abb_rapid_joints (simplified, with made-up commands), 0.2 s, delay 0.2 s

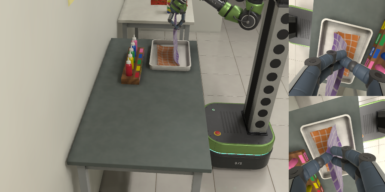R joints -21 -4 122 -18 -84 -154, 455 -113 261, -2 0 -100, -99 15 3, 0, tips 0 -16 142, 12 -3 140, -12 -4 144. L joints -21 -3 120 -17 -83 -156, 464 110 256, -3 0 -100, 99 12 -3, 0, tips 0 13 141, 12 9 142, -12 5 144. Torso joints 752. Base. Camera 530 1908 1022, 6 -82 -57, -100 -7 0
T_ROB_R: MoveAbsJ [-20.9,-4.1,122.3,-18.1,-83.8,-153.9], v10, fine, tool0;
T_ROB_R: g_MoveTo 0.0;
T_ROB_R: Set_thumb [0.0,-16.3,142.3];
T_ROB_R: Set_index [11.5,-2.8,140.5];
T_ROB_R: Set_middle [-11.5,-3.9,143.7];
T_ROB_L: MoveAbsJ [-20.6,-2.8,120.3,-17.0,-83.0,-155.6], v10, fine, tool0;
T_ROB_L: g_MoveTo 0.0;
T_ROB_L: Set_thumb [0.0,13.1,141.5];
T_ROB_L: Set_index [11.5,8.7,142.3];
T_ROB_L: Set_middle [-11.5,5.3,143.8];
Set_torso [752.2];
Set_base [0.0,0.0,0.0];

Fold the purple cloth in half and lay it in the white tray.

T_ROB_R: MoveAbsJ [-15.3,6.2,99.5,-13.2,-74.9,-156.1], v500, fine, tool0;
T_ROB_R: Set_thumb [0.0,1.5,134.2];
T_ROB_R: Set_index [11.5,-8.2,137.8];
T_ROB_R: Set_middle [-11.5,-18.3,135.2];
T_ROB_L: MoveAbsJ [-16.1,7.3,97.7,-13.1,-74.5,-156.4], v500, fine, tool0;
T_ROB_L: Set_thumb [0.0,-1.6,134.4];
T_ROB_L: Set_index [11.5,19.5,135.5];
T_ROB_L: Set_middle [-11.5,18.5,135.8];
Set_base [0.1,0.1,0.0];
